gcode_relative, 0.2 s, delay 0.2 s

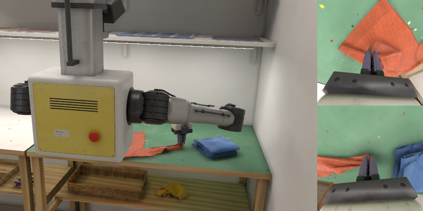R 514 -304 819, 0 0 -100, 47 -88 0, 3. L 604 22 874, 1 -8 -100, -80 -59 4, 4. Base. Camera -984 -388 1456, 95 13 -29, 14 -99 3

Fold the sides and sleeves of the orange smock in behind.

T1 G91 G1 X0.0 Y0.0 Z0.0 A0.0 B0.0 C0.0 S0.0
T2 G91 G1 X6.3 Y10.4 Z-12.9 A1.3 B0.1 C-7.2 S5.9
